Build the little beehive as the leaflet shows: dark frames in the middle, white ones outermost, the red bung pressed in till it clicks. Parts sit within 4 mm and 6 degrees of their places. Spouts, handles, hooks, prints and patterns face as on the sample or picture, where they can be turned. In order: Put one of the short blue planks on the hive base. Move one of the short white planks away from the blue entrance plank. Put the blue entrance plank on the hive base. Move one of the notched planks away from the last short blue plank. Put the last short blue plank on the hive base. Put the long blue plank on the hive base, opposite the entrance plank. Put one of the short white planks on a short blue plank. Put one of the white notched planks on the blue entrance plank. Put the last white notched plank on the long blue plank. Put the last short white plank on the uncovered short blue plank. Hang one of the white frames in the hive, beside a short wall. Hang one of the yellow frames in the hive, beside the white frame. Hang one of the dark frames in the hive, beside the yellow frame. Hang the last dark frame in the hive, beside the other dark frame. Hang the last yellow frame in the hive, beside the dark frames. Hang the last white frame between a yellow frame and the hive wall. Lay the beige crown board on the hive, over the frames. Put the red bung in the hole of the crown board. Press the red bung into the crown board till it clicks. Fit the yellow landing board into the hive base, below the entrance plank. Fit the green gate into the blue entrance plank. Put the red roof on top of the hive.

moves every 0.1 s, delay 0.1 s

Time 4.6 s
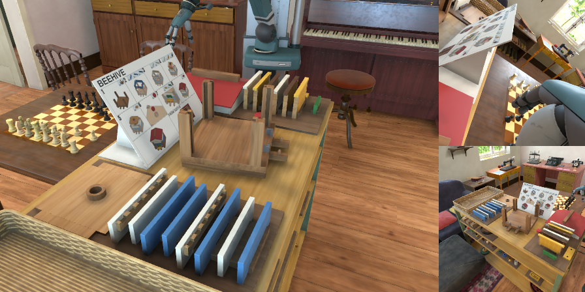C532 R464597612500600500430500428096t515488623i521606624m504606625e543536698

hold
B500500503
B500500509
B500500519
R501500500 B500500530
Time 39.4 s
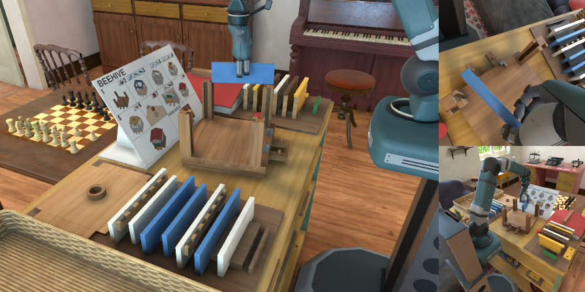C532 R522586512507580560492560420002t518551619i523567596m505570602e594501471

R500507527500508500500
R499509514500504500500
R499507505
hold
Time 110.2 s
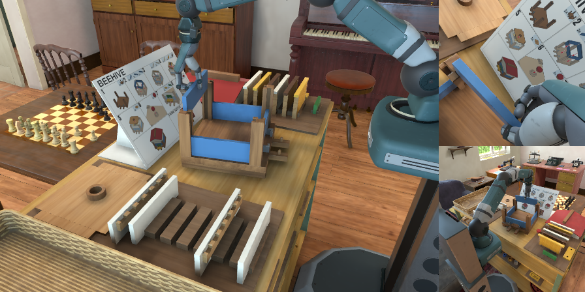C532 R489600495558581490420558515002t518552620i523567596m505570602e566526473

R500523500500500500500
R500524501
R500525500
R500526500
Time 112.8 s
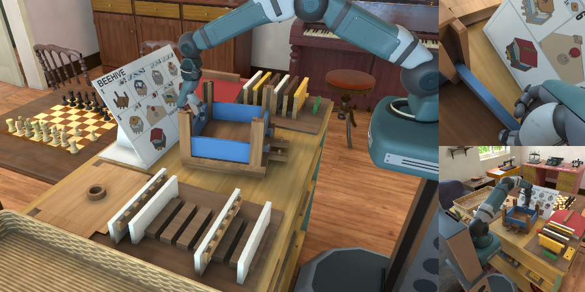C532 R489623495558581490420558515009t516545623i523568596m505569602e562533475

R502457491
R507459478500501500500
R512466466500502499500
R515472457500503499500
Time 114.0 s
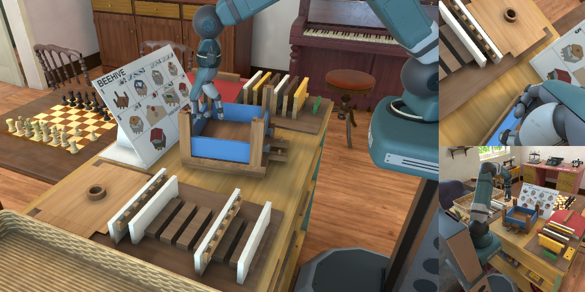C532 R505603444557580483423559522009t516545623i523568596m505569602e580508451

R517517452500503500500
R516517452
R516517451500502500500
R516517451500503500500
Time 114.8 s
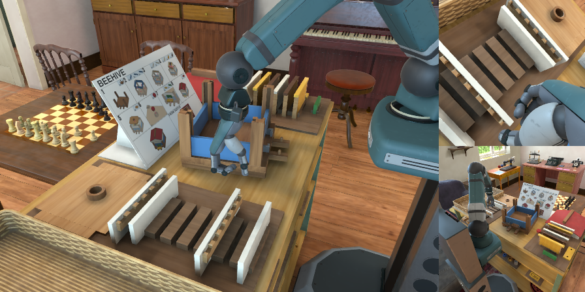C532 R518618402556580479425560528009t516545623i523568596m505569602e581509433

R516517452500503500500
R515516455500503500500
R513513461500503500500
R510510472
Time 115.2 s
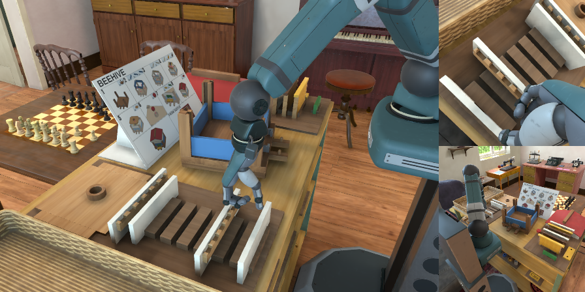C532 R524624382556580477426560531009t516545623i523568596m505569602e581513423

R506506482
R503503491
hold
hold
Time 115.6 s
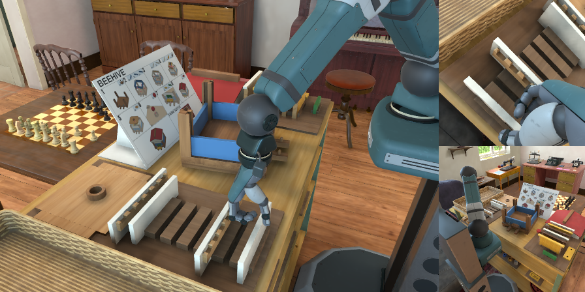C532 R526626377555580477427560531009t516545623i523568596m505569602e581515421

hold
R499507502
R498515502
R498520502
R499521501
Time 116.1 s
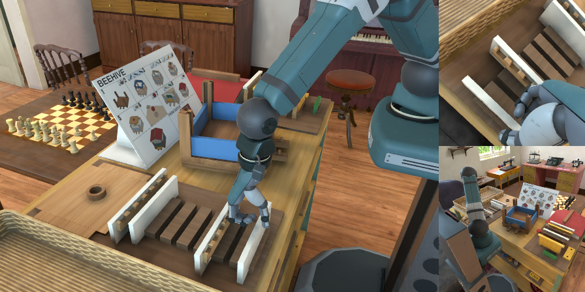C532 R526630378555580477427560531009t516545623i523568596m505569602e579517420

R501517500
R502512499
hold
hold
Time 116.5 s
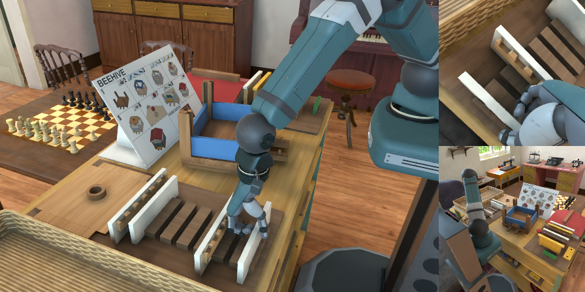C532 R526637378555580477427560531009t516545623i523568596m505569602e577520419

hold
Rt503513494
hold
Rt503513493
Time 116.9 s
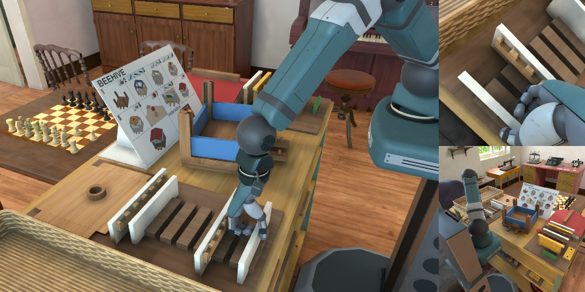C532 R526637378555580476426560531003t518551620i523568596m505570602e577520419

Rt502513493
Rt502513493m500499500
Ri500499500
Rt502512493
R500501500
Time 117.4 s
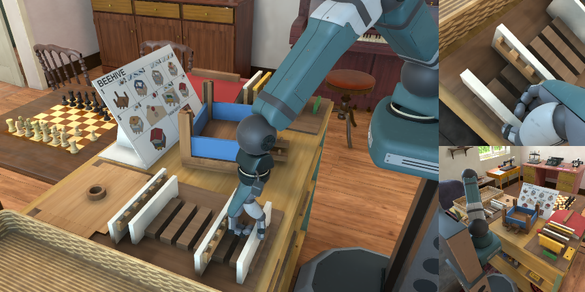C532 R526637378555580476426560531002t518553619i523568596m505571601e577519419

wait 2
R500488500
R500474501
R500460504500499500500
R500453509500497500500
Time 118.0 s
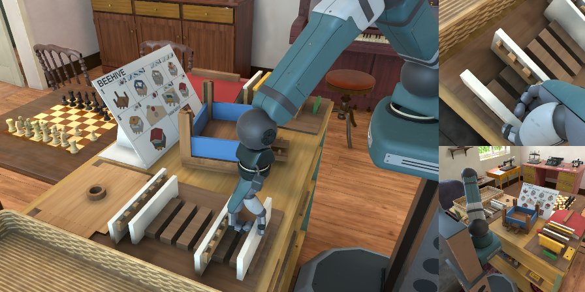C532 R526630378555580477426560531002t518553619i523568596m505571601e581515421

R499453520500493500500
R499458532500488500500
R498464541500485499500
R499468545500484499500
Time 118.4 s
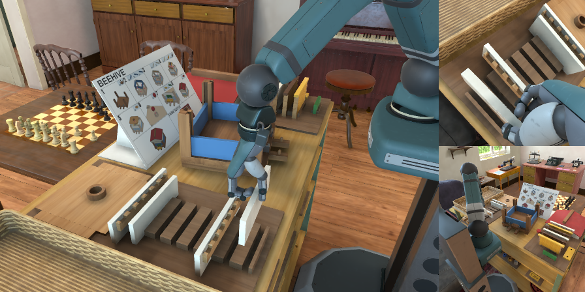C532 R526611388557580483423560521002t518553619i523568596m505571601e588505430

R499469546500483499500
R499468547500483500500
R498468547500483500500
R498469546500483499500
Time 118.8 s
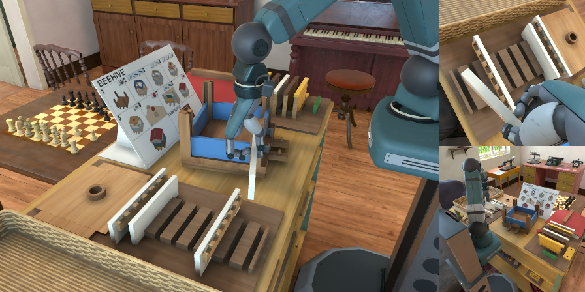C532 R526597409560580498420560502002t518553619i523568596m505571601e594499440

R498473547500483499500
R498477549500482500500
R498486552500481500500
R497493554500480499500
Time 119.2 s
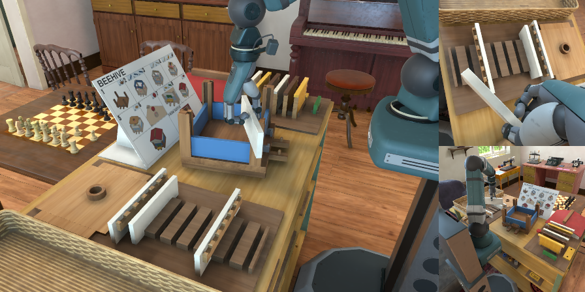C532 R525587430558580514422560482002t518553619i523568596m505571601e599496447

R497498554500480499500
R497499554500480500500
R498500554500480500500
R498500554500480500500
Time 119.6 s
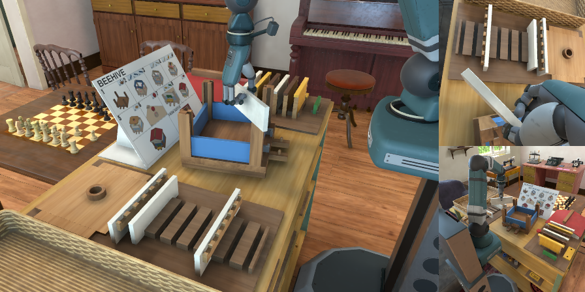C532 R524586454552580530431560460002t518553619i523568596m505571601e598496453

R497500554500480500500
R497500554500480500500
R498500554500480500500
R498499553500480500500
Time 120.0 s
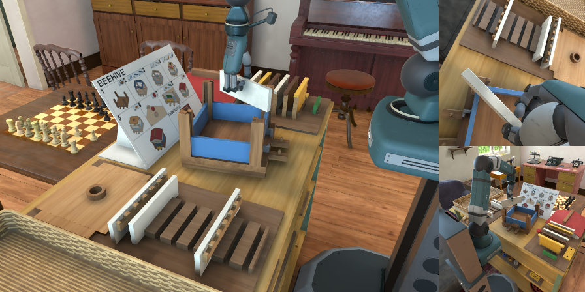C532 R523586478542580544445560442002t518553619i523568596m505571601e596497460

R498499553500480500500
R497500553500480500500
R497500554500480500500
R497500552500480500500
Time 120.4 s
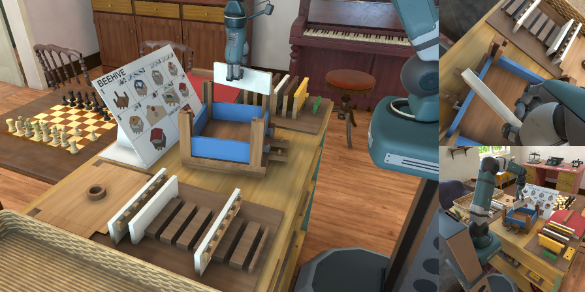C532 R522586501527580554464560429002t518553619i523568596m505571601e593500468

R497501547500482500500
R498503540500485500500
R499507526500490500500
R499509513500495500500
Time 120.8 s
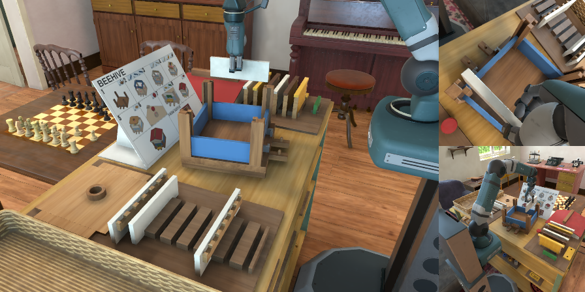C532 R521587521514580558483560422002t518553619i523568596m505571601e590504475

R499506504
R500502501
hold
hold
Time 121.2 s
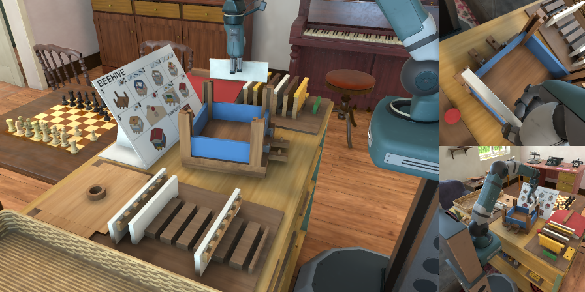C532 R520589523512580559485560421002t518553619i523568596m505571601e590504475

R500505500500500501500
R500510501
R500510501
R500507500
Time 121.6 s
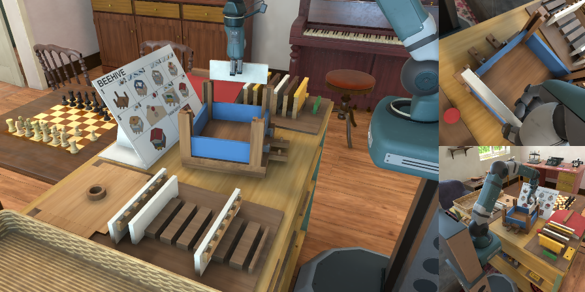C532 R520592523512580559484560422002t518553619i523568596m505571601e589505476

R500505500
R500504500
R500503500
hold
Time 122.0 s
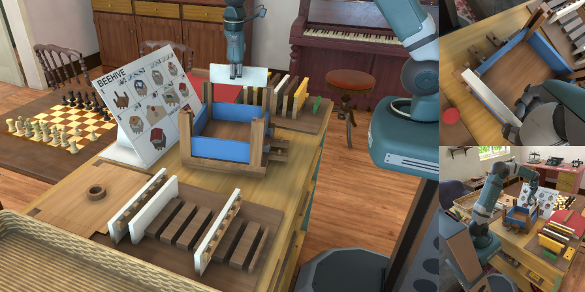C532 R520594523512580559484560422002t518553619i523568596m505571601e589505476

hold
hold
R500508500
R500517499
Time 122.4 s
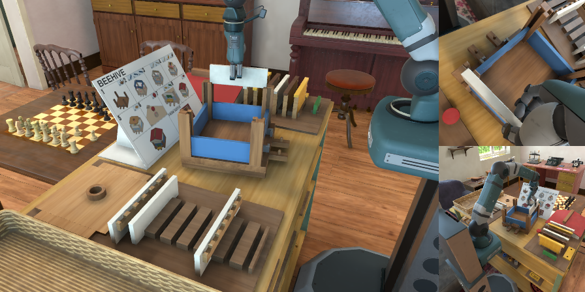C532 R520595523512580559484560422002t518553619i523568596m505571601e588506476

R499523499
R500524499
R500525500
R500524500
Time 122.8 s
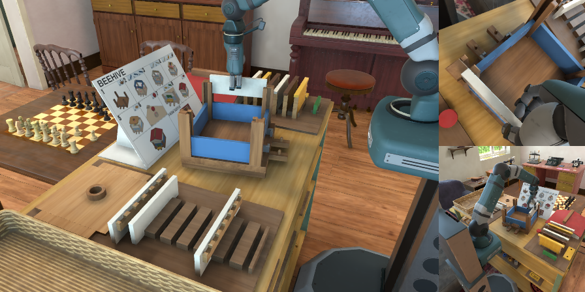C532 R520605523512580559484560422002t518553619i523568596m505571601e585508478

R500519500
R500512500
hold
hold
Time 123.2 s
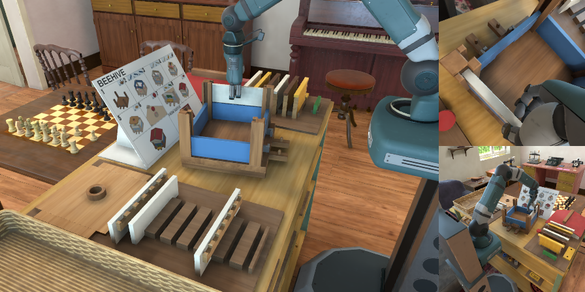C532 R520611523512580559484560422002t518553619i523568596m505571601e584510479

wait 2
R501500500t498489505i500499500m500499500
Rt499486505
R500500500t499486505
Rt499490503i500501500m500501500
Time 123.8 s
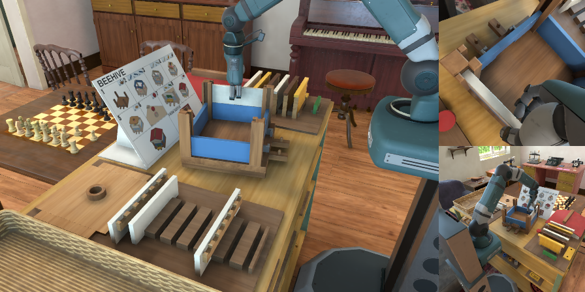C532 R520611523512580559484560422011t517543623i523568596m505570601e584510479

Rt498493501
Rt499496500
Rt499499499
hold
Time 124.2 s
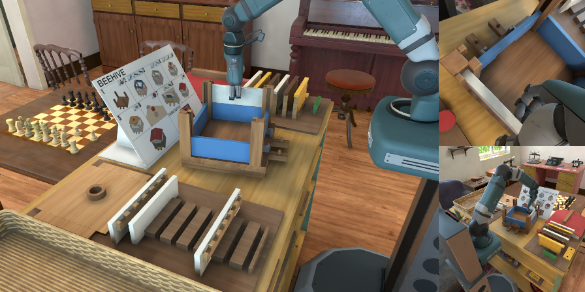C532 R520611523512580559484560422020t516535624i523569596m505571601e584510479

hold
R500489499
R500477497500499500500
R499465493500498500500
R498460488500497500500
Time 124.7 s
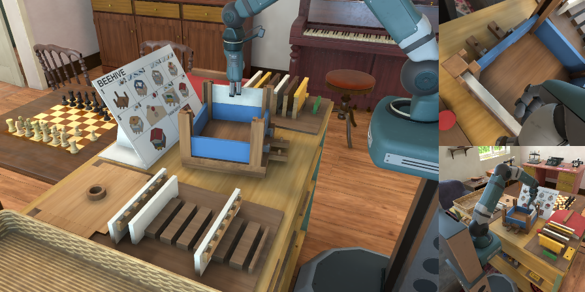C532 R520605522511580559485560422020t515535624i523569596m505571601e586507477

R497472472500492500500
R496488457500487500500
R495499449500485500500
R495503447500485500500
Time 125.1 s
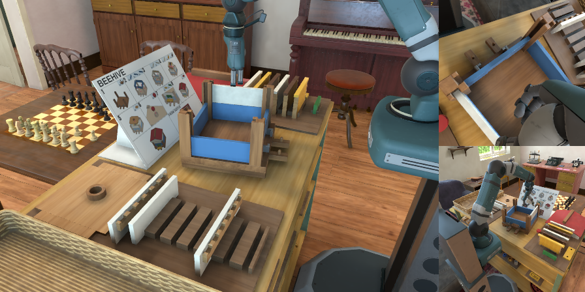C532 R518595508502580560496560420020t515535624i523569596m505571601e591502468

R495505448500485500500
R494506448500485499500
R494506447500484499500
R494506447500484500500
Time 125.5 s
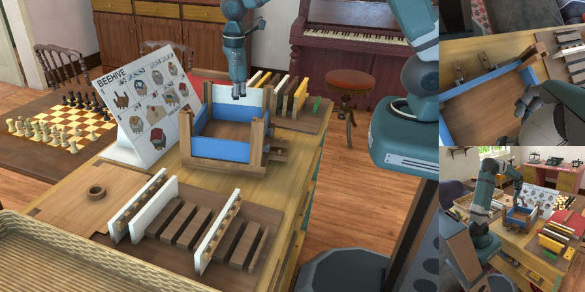C532 R515597486489580559514560421020t515535624i523569596m505571601e591500460

R495505448500485500500
R495506448500485500500
R495510449500485500500
R495514450500485500500
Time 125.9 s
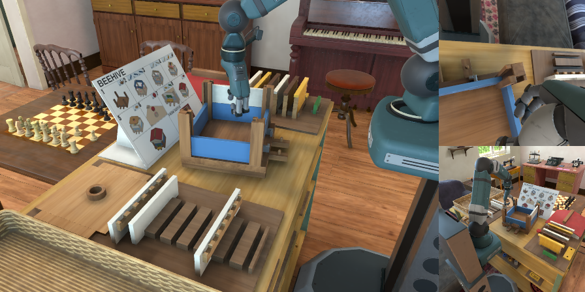C532 R512600463476580555532560427020t515535624i523569596m505571601e590500452

R495516450500485500500
R494517451500485500500
R494518451500485500500
R495518451500485500500
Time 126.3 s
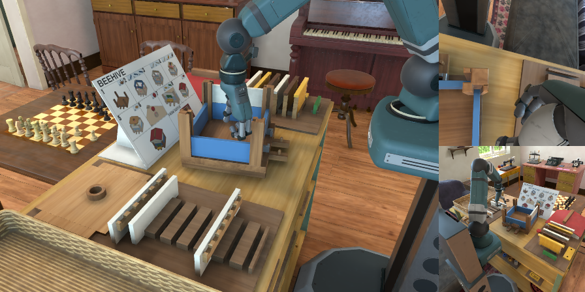C532 R509606444466580550545560434020t515535624i523569596m505571601e587503446

R495518451500486500500
R495518451500486500500
R494518451500485501500
R494518452500485501500
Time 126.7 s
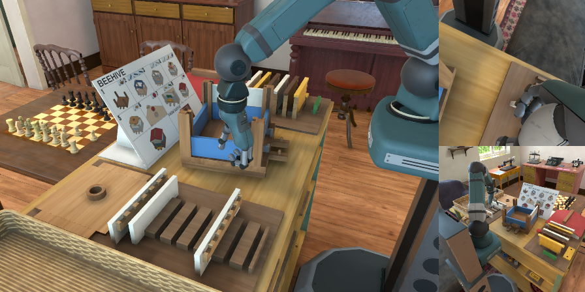C532 R506615420456580540560560447020t515535624i523569596m505571601e580510434

R495518452500485500500
R495517453500486500500
R496515458500487500500
R496513464500489501500
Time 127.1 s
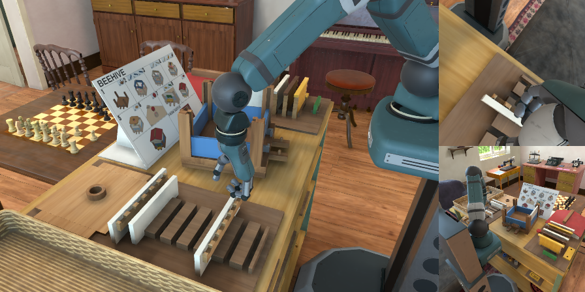C532 R503622399448580530570560461020t515535624i523569596m505571601e576518423

R497510474499492501500
R498506483500495501500
R499502492
R500501498500499500500
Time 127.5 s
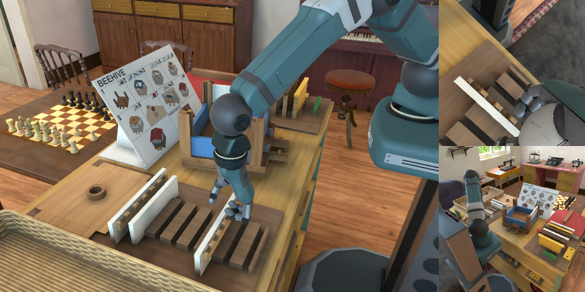C532 R502626389445580524573560468020t515535624i523569596m505571601e575522419

hold
hold
R501509500
R502518499
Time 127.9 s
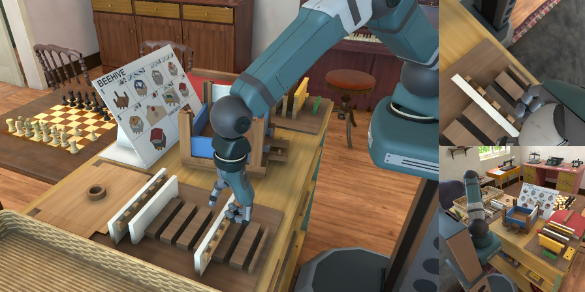C532 R502627389445580524573560468020t515535624i523569596m505571601e574523419

R501524499
R501525500
R499521501
R499515501
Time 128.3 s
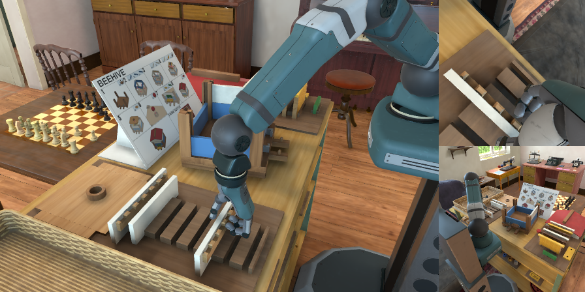C532 R502637389445580524574560468020t515535624i523569596m505571601e571527417

R499507501
hold
hold
Rt500507499
Rt502514495
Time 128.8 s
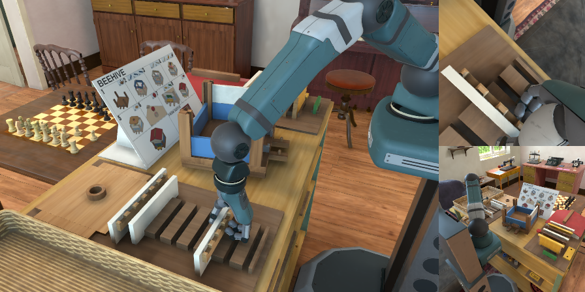C532 R502639389445580524573560468020t515536624i523569596m505572601e571528417

Rt502514495
Rt502513495i500499500
Rt502513494m500498500
Rt502513494
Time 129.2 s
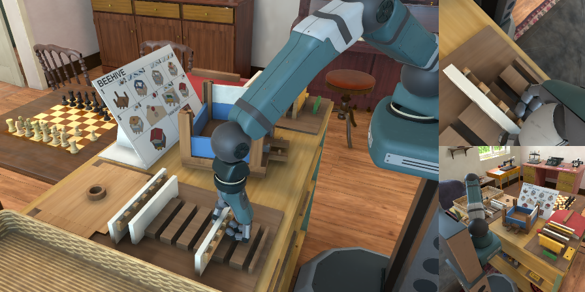C532 R502639389445580524573560468014t516543622i523570596m505573602e571528417

hold
hold
hold
R499488500
R499475501
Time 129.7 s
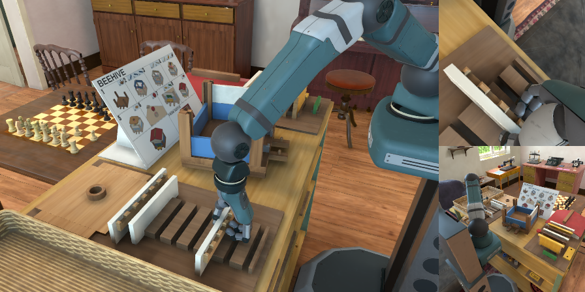C532 R502639389445580524574560469014t516544621i523571596m505574602e571528417

R501462505500504500500
R503457509500509500500
R506464514500513501500
R507475518500517501500
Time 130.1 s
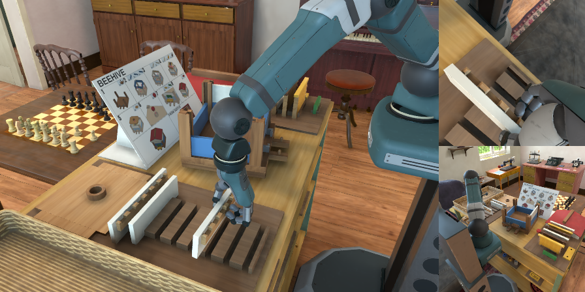C532 R503623392447580528570560462014t516544621i523571596m505574602e576518421

R507482520500519500500
R507485521500519500500
R508487521500519500500
R508486521500520500500
